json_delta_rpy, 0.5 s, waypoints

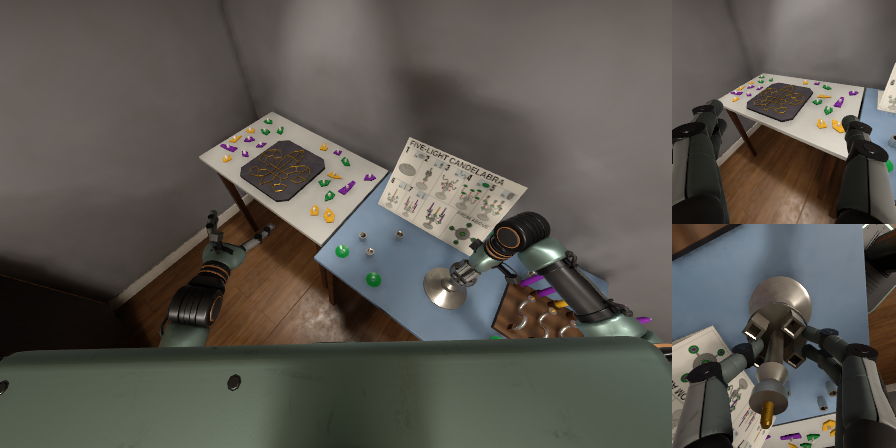R 348 -392 931, 0 0 -100, -55 84 0, 42, tips 0 -32 146, 12 27 147, -12 28 147. L 452 243 1062, 97 -8 -25, -12 -98 -17, 126, tips 0 75 145, 12 -74 147, -12 -74 147. Base. Camera 121 -3 1567, 54 -1 -84, -2 -100 0

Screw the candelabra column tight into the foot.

{"right": {"position": {"x": 7.9, "y": 0.5, "z": 0.2}, "rotation": {"roll": 0.0, "pitch": 0.1, "yaw": -54.5}, "grip": 0.31, "thumb": {"thumb_x": 0.0, "thumb_y": -1.0, "thumb_z": -0.2}, "index": {"index_x": 0.0, "index_y": -9.4, "index_z": 0.0}, "middle": {"middle_x": 0.0, "middle_y": 0.7, "middle_z": 0.1}}, "left": {"position": {"x": -0.1, "y": 0.3, "z": -0.1}, "thumb": {"thumb_x": 0.0, "thumb_y": 0.1, "thumb_z": 0.0}}, "base": {"forward": -0.1, "left": 0.0, "turn_left": 0.0}}
